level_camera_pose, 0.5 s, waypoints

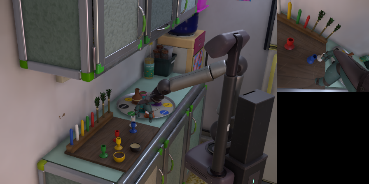R 54 876 1616, 0 100 0, -75 0 66, 69, tips 15 5 125, 24 89 125, 7 89 125, -10 40 66, -21 39 60. Base. Camera 976, 1 41 91, 100 -3 0
R514719654500600500425500566069t500500500i500500500m500500500r500500500l500500500 B500500500

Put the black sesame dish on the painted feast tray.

R503727608500600500455500589069r500500499l499500500
